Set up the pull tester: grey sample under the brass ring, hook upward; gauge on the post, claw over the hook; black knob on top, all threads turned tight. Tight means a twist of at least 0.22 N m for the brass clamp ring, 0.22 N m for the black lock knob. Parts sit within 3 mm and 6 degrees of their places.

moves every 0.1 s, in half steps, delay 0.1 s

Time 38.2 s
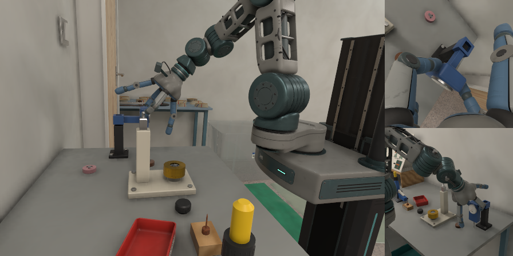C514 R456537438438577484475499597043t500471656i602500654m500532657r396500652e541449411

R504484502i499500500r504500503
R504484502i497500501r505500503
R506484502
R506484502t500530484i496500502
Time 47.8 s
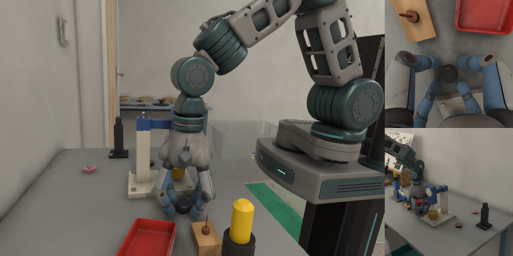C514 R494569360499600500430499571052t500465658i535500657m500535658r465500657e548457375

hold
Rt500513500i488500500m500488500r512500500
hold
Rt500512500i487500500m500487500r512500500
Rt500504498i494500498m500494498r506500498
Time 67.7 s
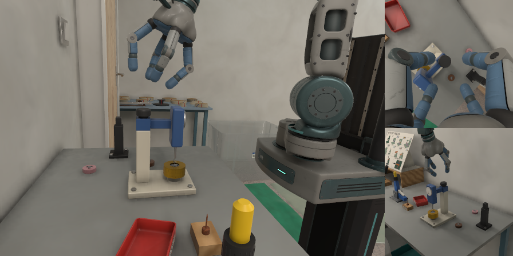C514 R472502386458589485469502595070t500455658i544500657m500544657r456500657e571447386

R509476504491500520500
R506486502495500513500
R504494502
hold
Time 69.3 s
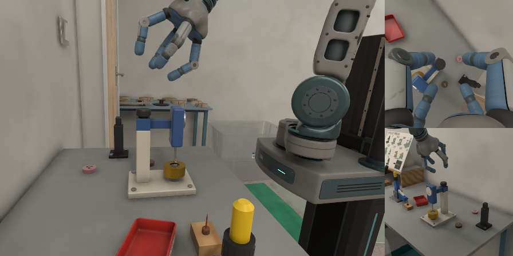C514 R474498387447582480469503595070t500455658i544500657m500544657r456500657e576448383

done
